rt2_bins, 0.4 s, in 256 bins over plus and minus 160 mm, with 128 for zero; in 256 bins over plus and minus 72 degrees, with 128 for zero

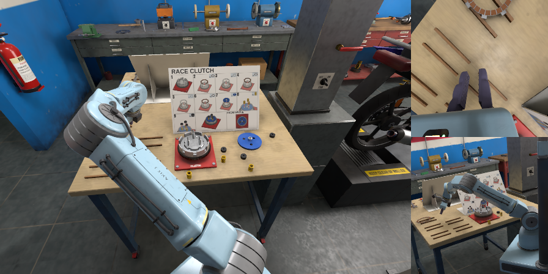R 733 -47 91, 44 11 -89, 39 -92 8, 19. Head -40 42. Camera 4 131 611, 57 -48 -67, -64 -76 0

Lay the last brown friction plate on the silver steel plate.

0 200 151 117 137 116 116 187 128 128
